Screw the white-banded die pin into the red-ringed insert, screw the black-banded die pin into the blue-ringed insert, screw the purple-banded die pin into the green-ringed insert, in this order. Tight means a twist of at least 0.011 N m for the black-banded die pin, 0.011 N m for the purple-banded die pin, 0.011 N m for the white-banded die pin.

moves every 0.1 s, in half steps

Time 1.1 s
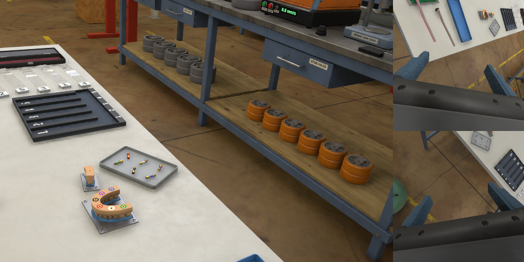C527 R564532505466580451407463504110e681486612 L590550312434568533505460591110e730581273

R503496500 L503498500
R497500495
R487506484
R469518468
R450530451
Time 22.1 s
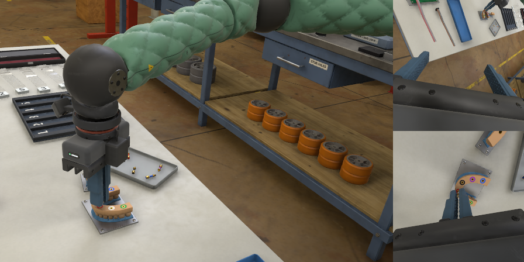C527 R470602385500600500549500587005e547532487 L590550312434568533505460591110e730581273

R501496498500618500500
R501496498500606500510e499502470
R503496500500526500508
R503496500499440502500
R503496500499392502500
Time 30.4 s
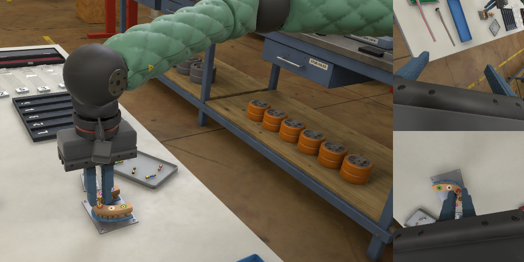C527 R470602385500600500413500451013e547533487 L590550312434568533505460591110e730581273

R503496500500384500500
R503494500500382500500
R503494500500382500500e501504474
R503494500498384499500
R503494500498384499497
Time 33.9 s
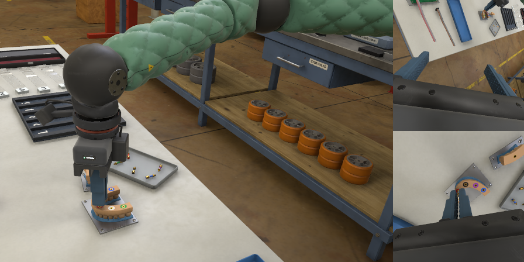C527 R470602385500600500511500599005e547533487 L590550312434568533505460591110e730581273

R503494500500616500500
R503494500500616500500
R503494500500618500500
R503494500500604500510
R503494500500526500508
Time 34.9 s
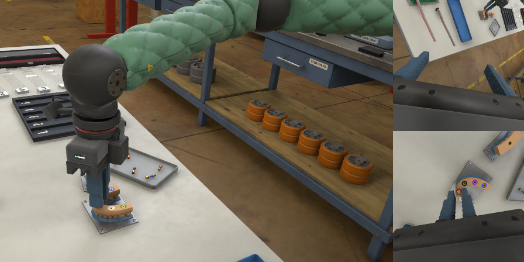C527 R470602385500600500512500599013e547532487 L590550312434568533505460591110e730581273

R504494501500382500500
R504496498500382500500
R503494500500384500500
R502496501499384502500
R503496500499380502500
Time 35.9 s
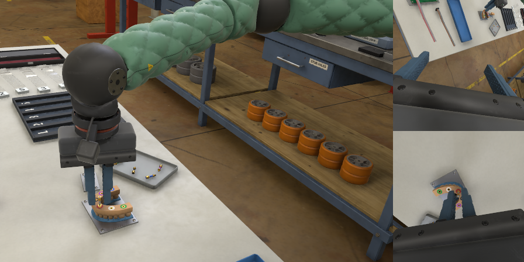C527 R470602385500600500408500460013e547533487 L590550312434568533505460591110e730581273

R503498503500384500500
R502496501500382500500e501508474
R503496500500382500500
R503494500499382502500
R504496501500382500500
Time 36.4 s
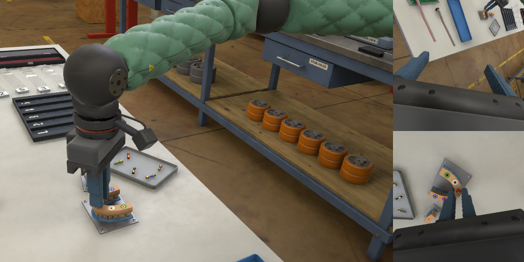C527 R470602385500600500488500401013e547533487 L590550312434568533505460591110e730581273

R503494500500382500497e501506474
R503496500500382500497
R503496500500390500500
R503496500500430500497
R503494500500470500497
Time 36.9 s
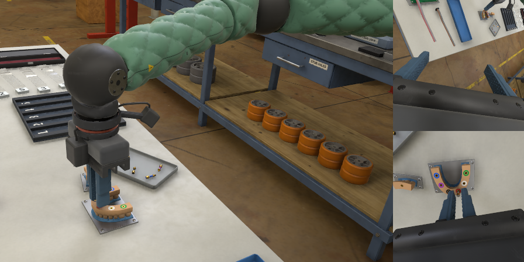C527 R470602385500600500566500425013e547533487 L590550312434568533505460591110e731580273

R503494500500496500497
R503496500500500500497
R503496500500500500497
hold
R504496501500502500497
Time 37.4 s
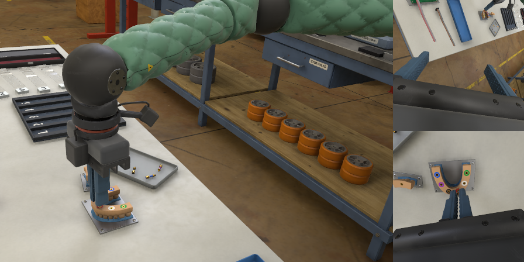C527 R470602385500600500566500425005e547533487 L590550312434568533505460591110e731580273

hold
hold
R503496500500546500506
R503496500500592500500
R503496500500614500500e499504473
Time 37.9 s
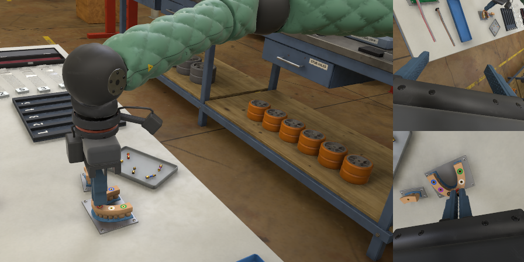C527 R470602385500600500530500405005e547534487 L590550312434568533505460591110e731580273

R504496501500616500500
R503496500500618500500
R503496500500616500500
R503496500500618500500
R503496500500616500500
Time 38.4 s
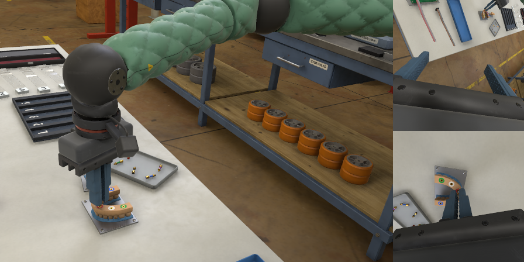C527 R470602385500600500433500426005e547533487 L590550312434568533505460591110e731580273

R503496500500618500500e498506472
R503496500500618500500
R503496500502616501500
R503496500502616501500
R503496500500618500500
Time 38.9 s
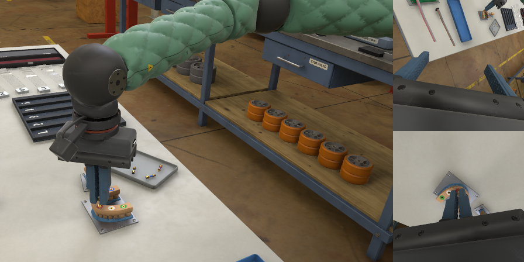C527 R470602385500600500402500521005e547533487 L590550312434568533505460591110e730581273

R503496500499620502500e498506475
R503496500500616500500
R503496500502616501500
R503496500500618500500
R503496500500618500500
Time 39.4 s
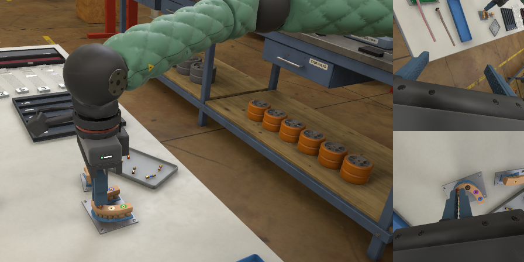C527 R470602385500600500469500595005e547533487 L590550312434568533505460591110e730581273

R503496500500618500500e499502473
R503496500502616501500
R503496500502616501500
R503494500500618500500
R503494500500618500500
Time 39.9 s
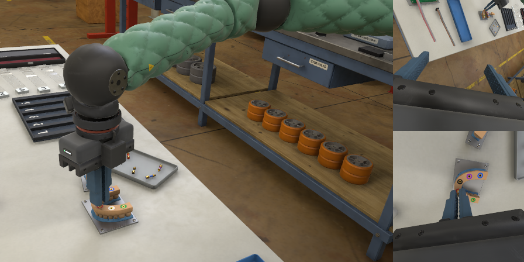C527 R470602385500600500567500574005e547532487 L590550312434568533505460591110e730581273

R503494500500600500510
R503494500500524500508
R503496500500438500500
R503496500500394500500e499506470
R502496501500382500500
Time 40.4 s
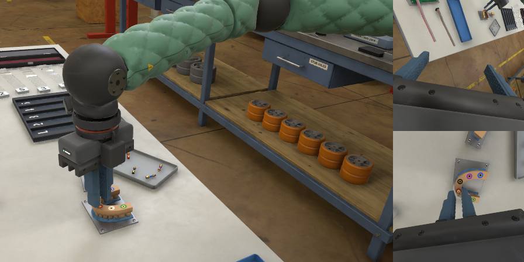C527 R470602385500600500550500586013e547532487 L590550312434568533505460591110e730581273

R502494501499380502500
R504496501499384502500
R504496501500384500500
R503496500500384500500
R503496500500382500500e501508474
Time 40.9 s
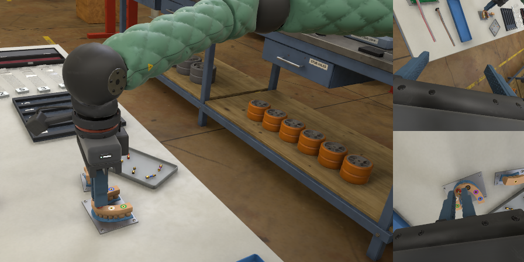C527 R470602385500600500451500587013e547533487 L590550312434568533505460591110e730581273

R503496500499384502500
R503496500499380502500
R503496500500382500500
R504496501500382500500e499508473
R503496500500382500500
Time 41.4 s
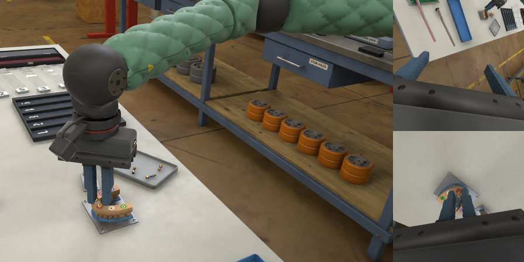C527 R470602385500600500400500501013e547533487 L590550312434568533505460591110e730581273

R502494501500384500500
R503496500500382500500
R504496501499382502500
R503496500499384502500e500504476
R502494501500382500500
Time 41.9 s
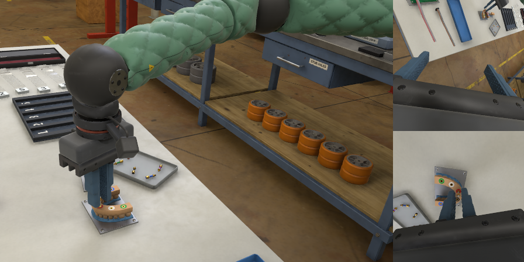C527 R470602385500600500449500414013e547533488 L590550312434568533505460591110e730581273

R503494500500382500500
R504498501500384500500
R503496500500384500497
R503494500500382500500
R503494500500392500497
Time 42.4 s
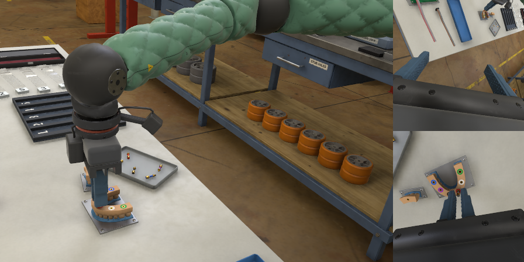C527 R470602385500600500548500412010e547534487 L590550312434568533505460591110e730581273

R503496500500430500497
R503496500
R503496500500494500497
hold
hold
hold
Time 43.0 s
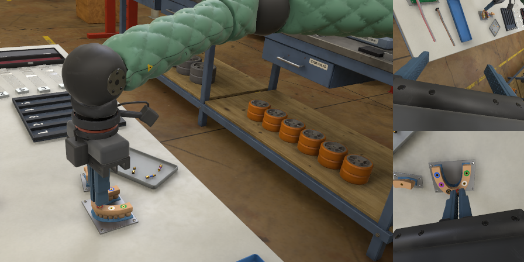C527 R470602385501600500566500425004e547534487 L590550312434568533505460591110e730581273

R503496500499548502500e498502475
R503496500500594503506
R503496500502616501500
R503496500500614500500
R503496500498618499500
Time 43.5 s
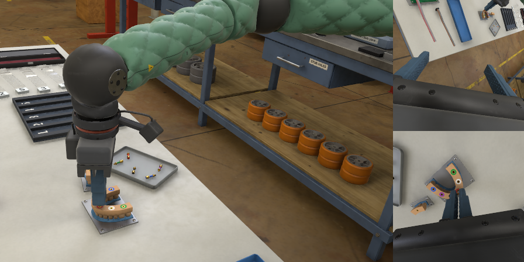C527 R470602385500600500500500400005e547533487 L590550312434568533505460591110e730581273

R503496500500620500500
R503496500500616500500e499502473
R503496500500618500500
R503496500500618500500
R503496500502618501500
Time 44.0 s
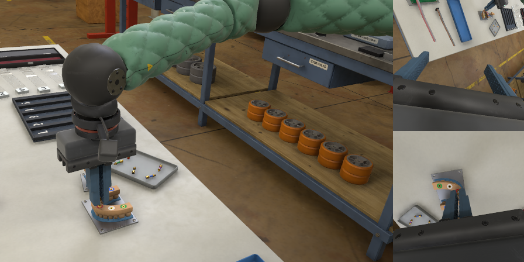C527 R470602385501600500413501451005e547533487 L590550312434568533505460591110e731580273

R503496500502616501500
R503496500499618502500
R503496500499620502500
R503494500500618500500
R503494500500616500500e498502472
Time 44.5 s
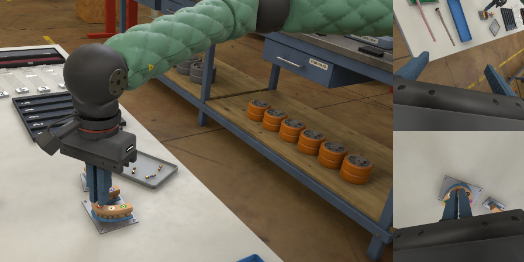C527 R470602385500600500414500551005e547533487 L590550312434568533505460591110e731580273

R503494500500616500500
R503494500502616501500
R503494500500616500500
R503494500500618500500
R503494500500618500500
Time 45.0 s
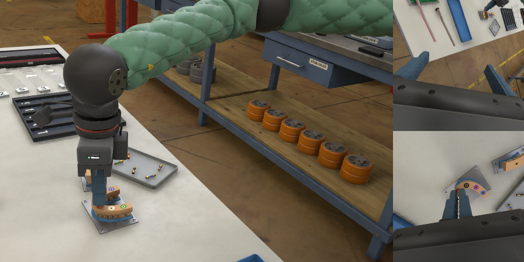C527 R470602385500600500500500600005e547533488 L590550312434568533505460591110e730581273

R503494500502618501500e499500470
R503494500500618500500
R503494500500618500500
R503494500500602500510
R503494500500524500508
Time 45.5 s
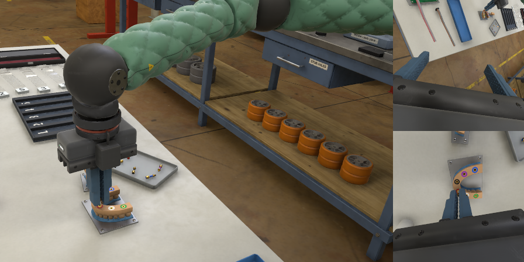C527 R470602385500600500580500560005e547532487 L590550312434568533505460591110e731580273

R503494500500440500500
R502496501500394500500
R503498500500384500500
R503498500500380500500
R504496501500382500500e499504473
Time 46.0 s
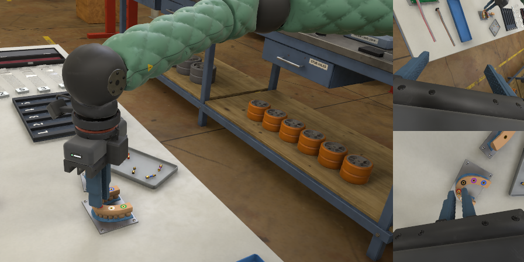C527 R470602385501600500521500598013e547533487 L590550312434568533505460591110e731580273

R504494501499384502500
R503494500499384502500
R503496500500382500500
R503496500500384500500
R503496500500380500500
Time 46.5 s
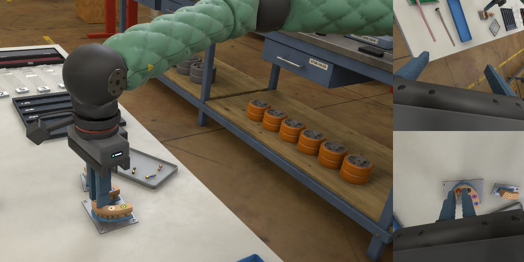C527 R470602385500600500427500568013e547533487 L590550312434568533505460591110e731580273

R502496501499380502500
R503496500499384502500
R504494501500382500500e501504477
R504494501500384500500
R503494500500382500500
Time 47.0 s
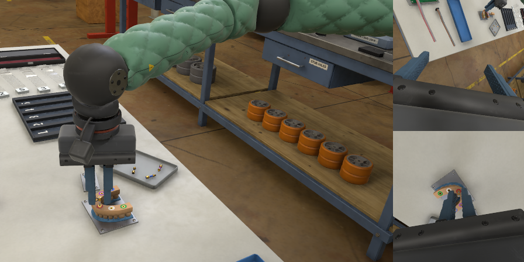C527 R470602385500600500404500471013e547533487 L590550312434568533505460591110e730581273

R502498501500380500500
R503496500500382500500
R502496501500382500500
R503494500500382500500e501504474
R503494500500384500500
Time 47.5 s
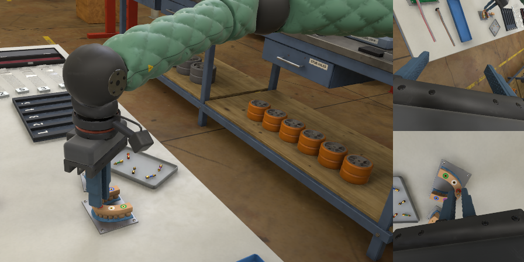C527 R470602385500600500478500402013e547533487 L590550312434568533505460591110e730581273

R503494500500384500497
R504498501500380500500
R503496500500390500500
R503494500500430500497
hold
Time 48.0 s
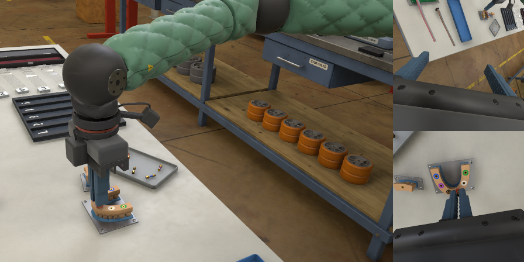C527 R470602385500600500562500422005e547534487 L590550312434568533505460591110e730581273

R503496500500496500497
hold
hold
R503496500499500502506
hold
